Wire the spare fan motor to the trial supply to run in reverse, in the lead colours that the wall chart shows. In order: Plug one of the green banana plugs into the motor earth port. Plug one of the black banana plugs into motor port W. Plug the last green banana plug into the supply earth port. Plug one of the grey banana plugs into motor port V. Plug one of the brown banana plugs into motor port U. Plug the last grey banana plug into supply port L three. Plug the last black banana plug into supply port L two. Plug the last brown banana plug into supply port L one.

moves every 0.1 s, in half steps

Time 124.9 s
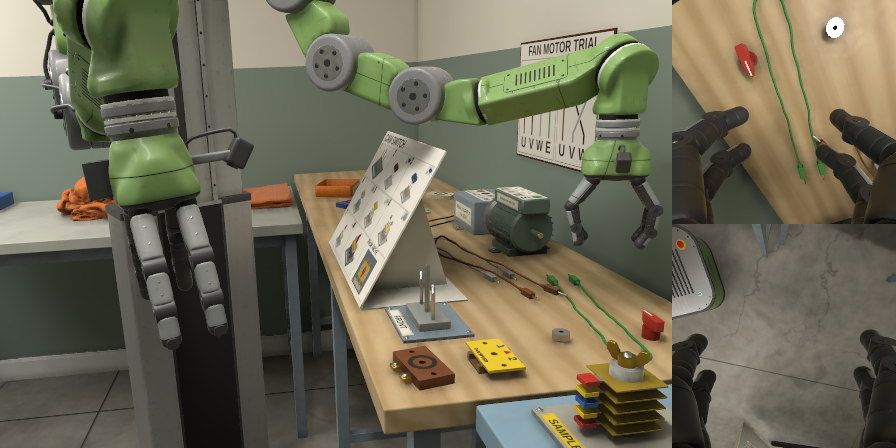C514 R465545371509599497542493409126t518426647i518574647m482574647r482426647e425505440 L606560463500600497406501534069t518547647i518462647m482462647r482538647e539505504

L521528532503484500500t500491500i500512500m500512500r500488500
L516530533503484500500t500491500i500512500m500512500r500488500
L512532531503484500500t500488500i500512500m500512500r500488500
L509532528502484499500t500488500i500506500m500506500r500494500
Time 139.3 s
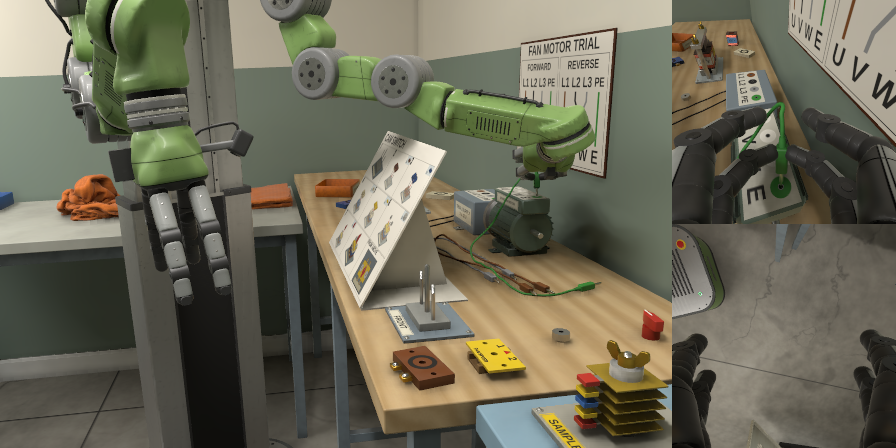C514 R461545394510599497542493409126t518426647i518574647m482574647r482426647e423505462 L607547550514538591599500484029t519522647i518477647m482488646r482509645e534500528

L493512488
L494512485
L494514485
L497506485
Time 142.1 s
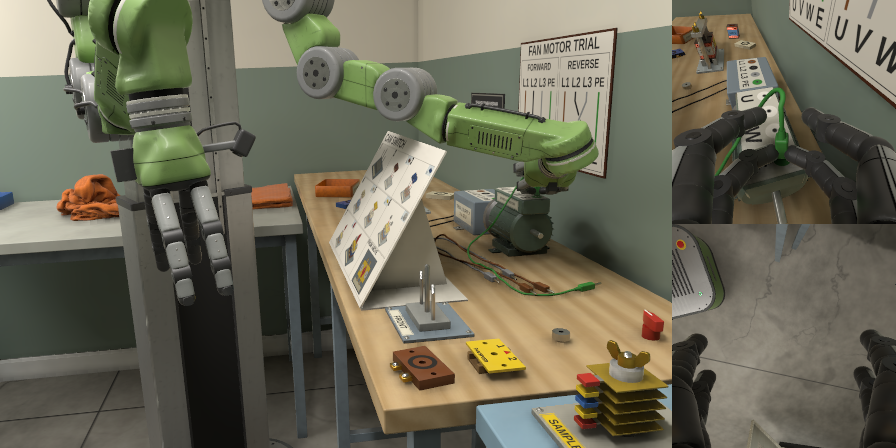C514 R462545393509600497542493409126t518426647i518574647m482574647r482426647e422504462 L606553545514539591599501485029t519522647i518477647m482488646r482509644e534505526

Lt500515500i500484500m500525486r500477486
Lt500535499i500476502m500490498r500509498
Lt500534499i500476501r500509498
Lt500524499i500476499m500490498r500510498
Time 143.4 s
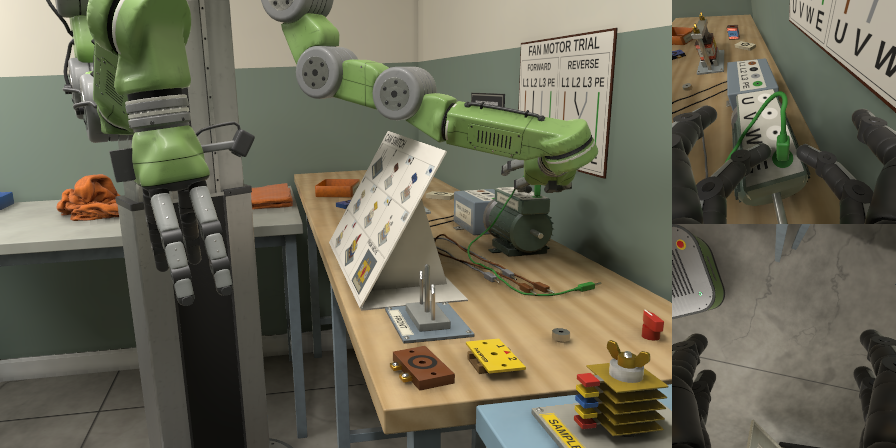C514 R462545393509600497542493409126t518426647i518574647m482574647r482426647e422504462 L606552545514539591599501485116t519566647i518434647m482480646r482520646e534505526

L495490486t500481500i500508500
L492478469t500478500i500512500
L491468450t500482499i500511499e508480470
L489458444t500487500i500512500e508476467
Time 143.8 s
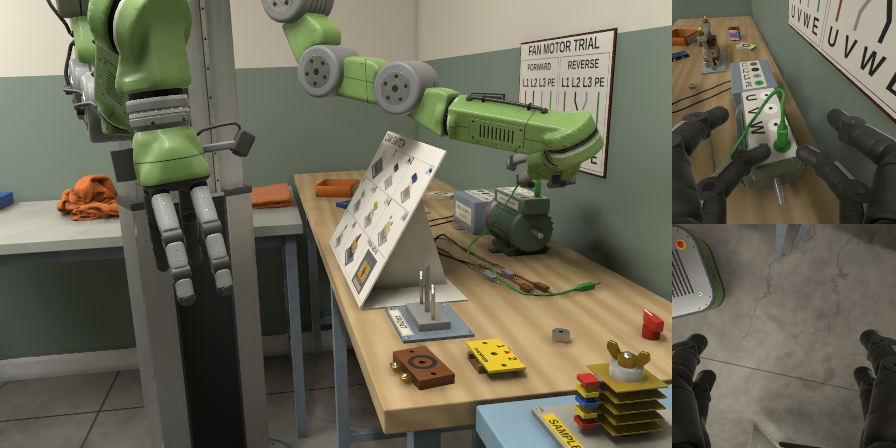C514 R462545393509600497542493409126t518426647i518574647m482574647r482426647e422505462 L605548537514539591599501484080t519542646i518446646m482480646r482519646e534502523

L487442455t500488500i500512500e501474474
L485426473t500488500i500513500e493474488
L484420492t500488500i500512500
L486420505t500488500i500512500
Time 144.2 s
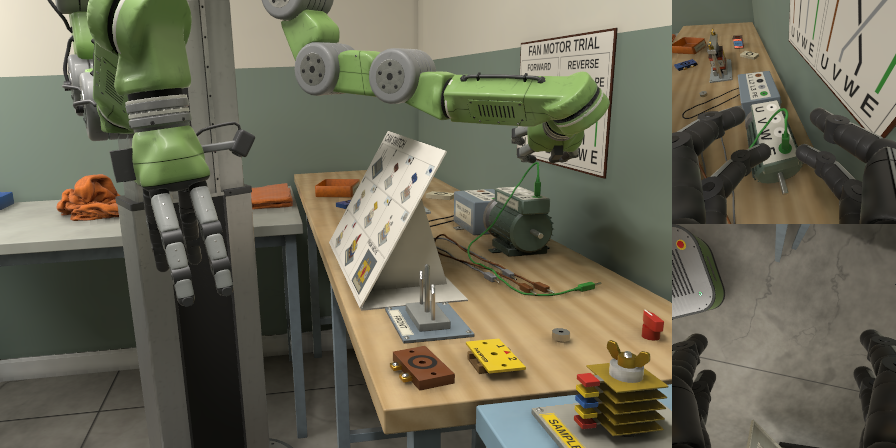C514 R462545393509600497542493409126t518426647i518574647m482574647r482426647e422504462 L602533532514539591599501484051t519528647i518460646m482480646r482519646e532497520

L489432513t500490500i500512500e492480506
L492448513t500495500i500512500
L496472508t500497500i500512500
Li500512500
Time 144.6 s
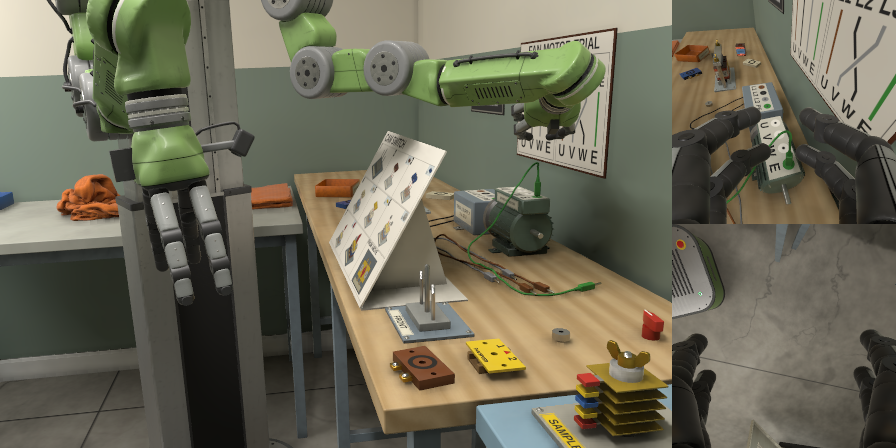C514 R462545393509599497542493409126t518426647i518574647m482574647r482426647e422504462 L601524533514539591599501484030t519520647i518474647m482480646r482519646e530494522

Lt500496499i500503499m500505499r500495499
Lt500489496i500510496m500515495r500485495
Lt499500500i500503500m500500501r500501500 B499501500
Lt500503501m500496501r500504501 B493504500
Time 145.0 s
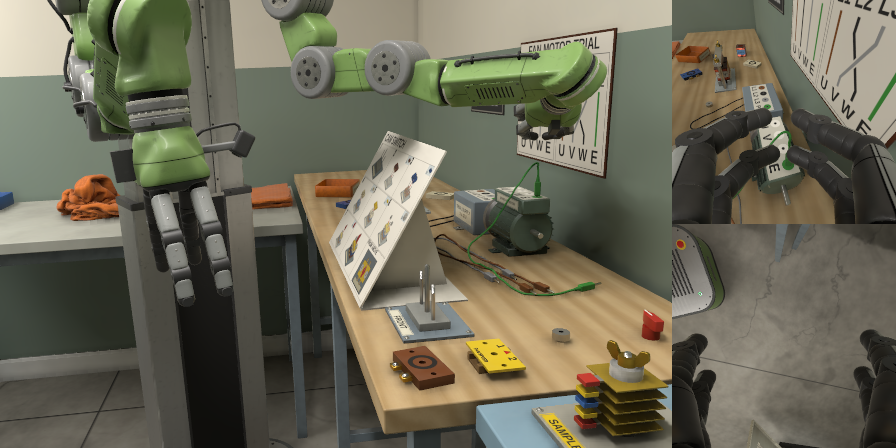C514 R462545393509600497542493409126t518426647i518574647m482574647r482426647e422504462 L601524533514539591599501485017t518515645i518482645m482487645r482513644e530493522

B483509500
L496498508 B472515500
B462521500
B453526500
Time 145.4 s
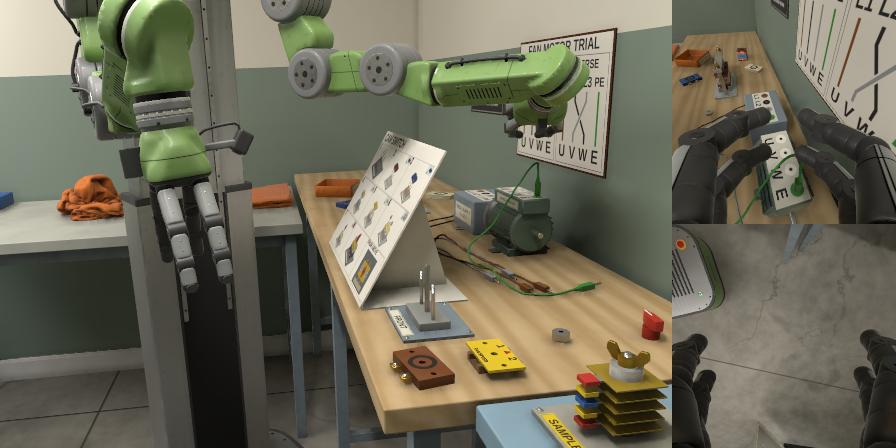C514 R460546404510600497542494409126t518426647i518574647m482574647r482426647e420504475 L599524544514538591599501485022t519519646i518481646m482481646r482518646e528494535

B446530500
B444531501
B444531501
B448529500
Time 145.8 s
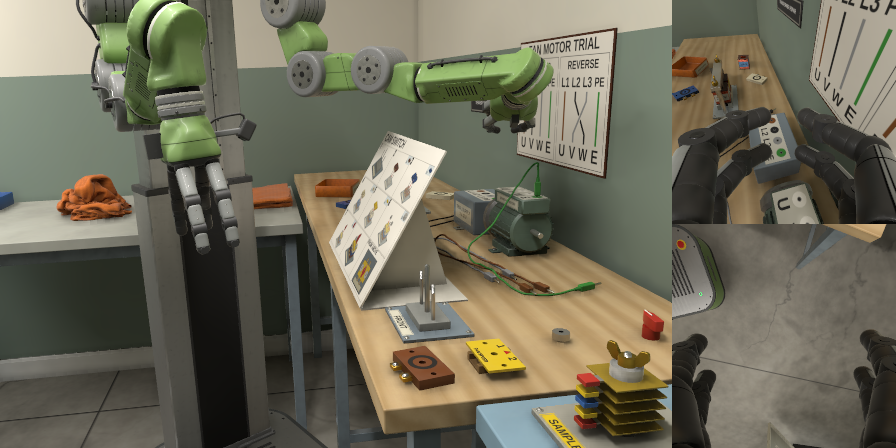C514 R457545436509599496542493410126t518426647i518574647m482574647r482426647e417504501 L596524576514539591599501485022t519519646i518481646m482481646r482518646e525493561

B453526500
B460522500
B470517500
B481511500
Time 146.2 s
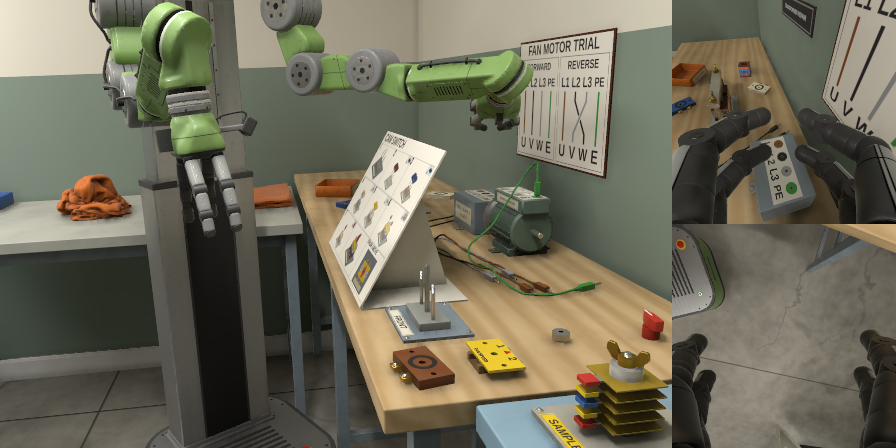C514 R454545454509599496542493410126t518426647i518574647m482574647r482426647e415504520 L594524594514539591599501485022t519519646i518481646m482481646r482518646e523493580

hold
hold
hold
hold
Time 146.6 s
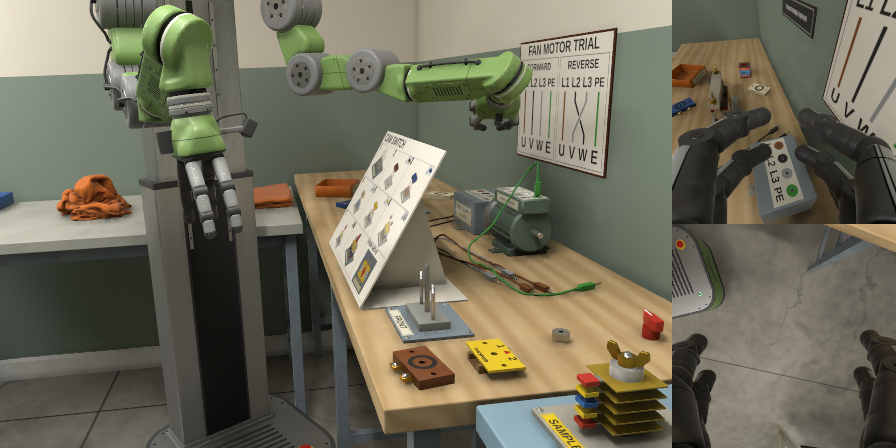C514 R455546453509600497542493409126t518426647i518574647m482574647r482426647e415504522 L594524593514539591599501485022t519519646i518481646m482481646r482518646e523493582

hold
hold
hold
hold
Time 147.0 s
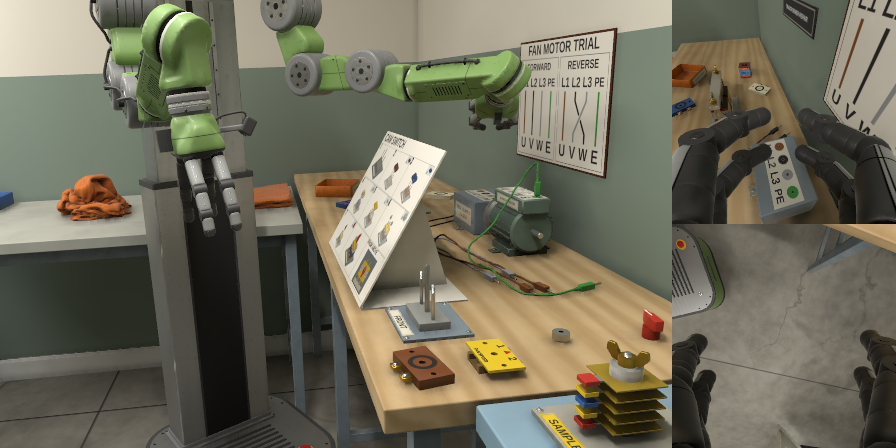C514 R454545454510599496542493410126t518426647i518574647m482574647r482426647e415504522 L593524595514539591599501485022t519519646i518481646m482481646r482518646e522493583

hold
hold
L499494496500502500500
L511472487496512495500
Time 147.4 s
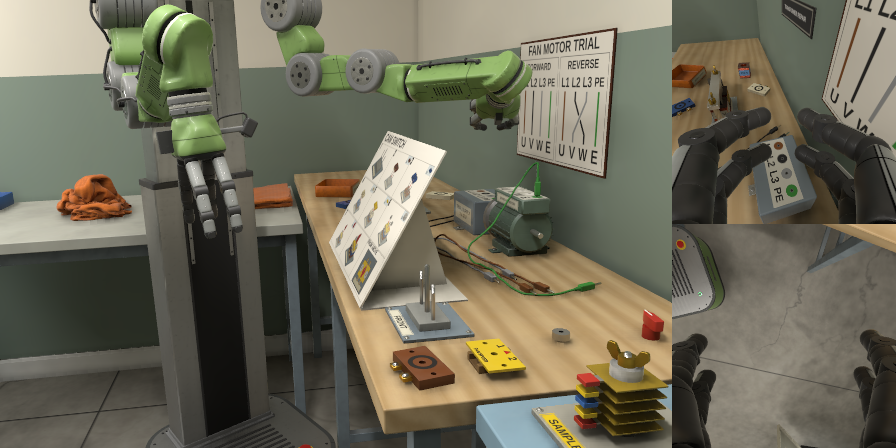C514 R455545453509600497542493410126t518426647i518574647m482574647r482426647e415504522 L594523593515539591599501483022t519519646i518481646m482481646r482518646e523493583

L525444477493526490500
L534410462492546486500
L539384452497564480500
L533380454505572474500
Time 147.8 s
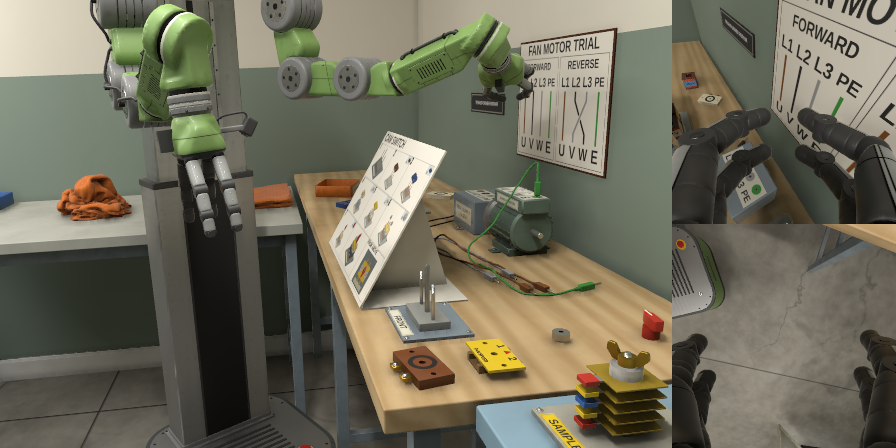C514 R454545454509600497542493410126t518426647i518574647m482574647r482426647e415504522 L603503584551538577585489449022t519519646i518481646m482481646r482518646e516497584

L524388462513572471500
L515402474522570466500
L508414484532564462500
L498426491541558458500
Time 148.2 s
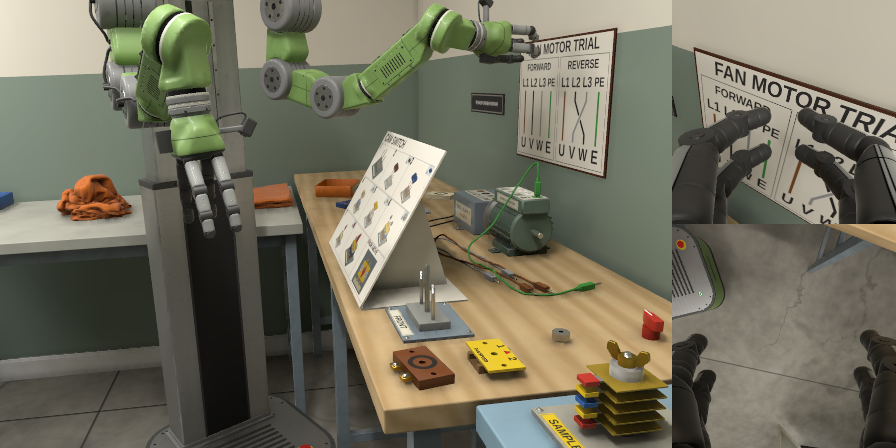C514 R454545454509600497542493410126t518426647i518574647m482574647r482426647e415504522 L607482578588510547548485414022t519519646i518481646m482481646r482518646e502507594

L490434497547552456500
L484444502552544457500
L478452501557538456500
L474466499562532457500
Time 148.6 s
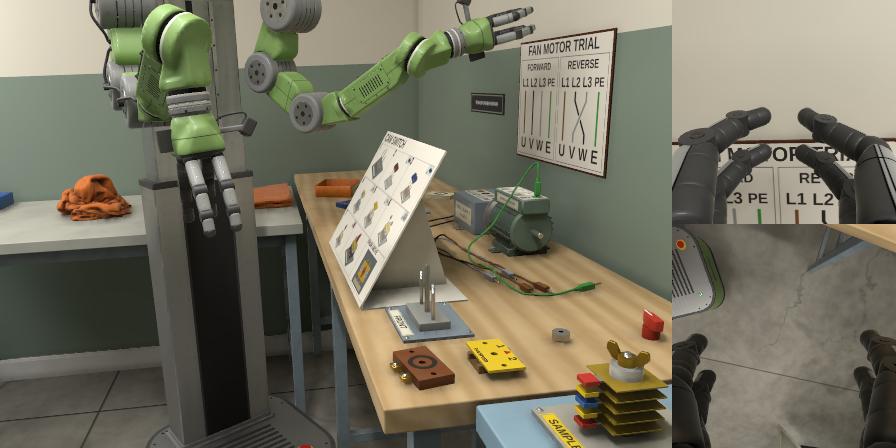C514 R454545454509599497542493410126t518426647i518574647m482574647r482426647e415504522 L605470577595474519521507402022t519519646i518481646m482481646r482518646e488516608

L472478496568528460500
L474496492571524465500
L478514487574520473500
L485538486577516480500
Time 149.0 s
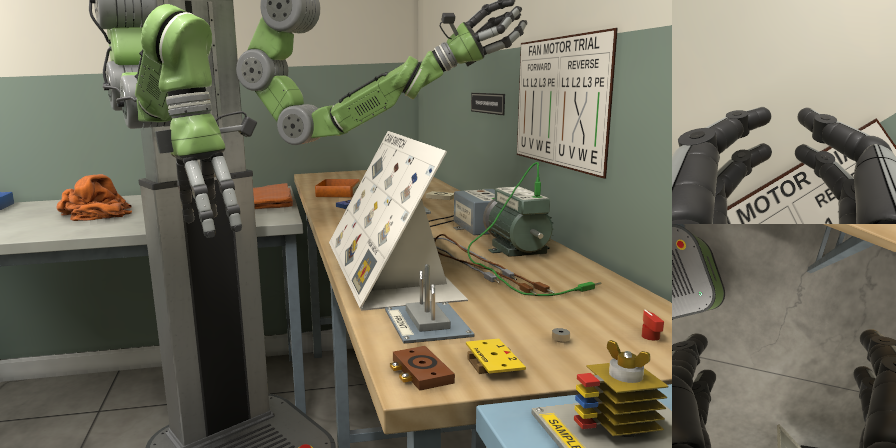C514 R454545454509599497542493410126t518426647i518574647m482574647r482426647e415504522 L598468573584451478510556418022t519519646i518481646m482481646r482518646e479524615

L493554490579514489500
L504574499580510498500
L511590512581506502500
L516606528579502509500
